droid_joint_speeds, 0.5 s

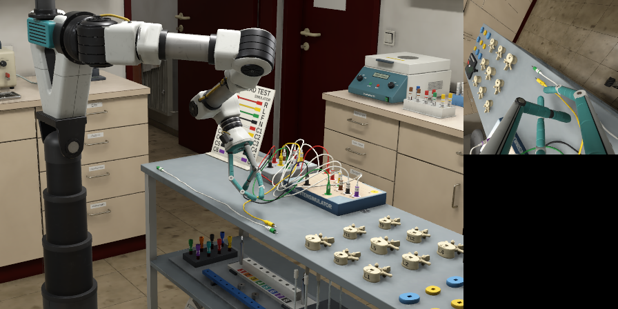R joints 92 48 -131 126 63 -96 -3, 420 -368 74, -2 -61 -79, 3 79 -61, 40, tips 0 53 154, 12 7 199, -11 7 199. Torso joints 486. Base. Camera -838 -1829 763, 60 75 -28, 79 -62 2

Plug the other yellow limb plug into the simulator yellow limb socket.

[-0.16, 0.04, 0.07, -0.07, -0.13, 0.01, -0.05, 0.77, 0.000, 0.000, 0.000, 0.000, 0.000, 0.000, 0.000, 0.000, 0.000, 0.008, 0.000, 0.000, 0.000]
